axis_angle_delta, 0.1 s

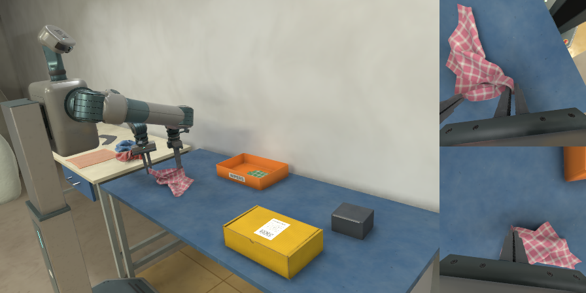R 609 78 64, 2 0 -100, -28 -96 0, 3. L 446 135 75, 5 0 -100, -91 41 -5, 10. Base. Camera -361 -1502 751, 60 74 -31, 75 -66 -11

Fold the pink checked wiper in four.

right position: 1.7 -1.6 4.1; rotation: 0.10 -0.60 0.79 1.2; gripper: 0.2
left position: 1.2 -2.9 3.3; rotation: -0.09 0.11 0.99 8.6; gripper: 0.5
base: 0.0 0.0 0.0
